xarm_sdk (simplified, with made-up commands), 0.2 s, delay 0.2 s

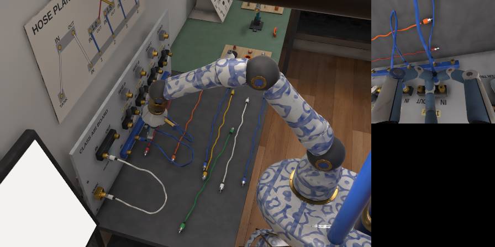R 649 99 989, 30 -12 -95, 51 86 6, 7, tips 0 -10 130, 8 12 132, -9 -3 129. Base. Camera 30 853 2029, 37 -58 -72, -85 -52 -1
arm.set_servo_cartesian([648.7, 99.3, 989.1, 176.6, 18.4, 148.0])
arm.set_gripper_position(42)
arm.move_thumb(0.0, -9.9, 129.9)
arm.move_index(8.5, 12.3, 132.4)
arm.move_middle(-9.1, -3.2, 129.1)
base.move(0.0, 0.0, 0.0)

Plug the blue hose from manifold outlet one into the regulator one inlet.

arm.set_servo_cartesian([681.2, 106.5, 975.9, 176.0, 18.7, 147.6])
arm.set_gripper_position(0)
arm.move_thumb(0.0, 1.5, 121.5)
arm.move_index(-10.1, -5.0, 112.4)
arm.move_middle(10.4, -5.7, 114.6)
base.move(0.2, 0.0, 0.0)
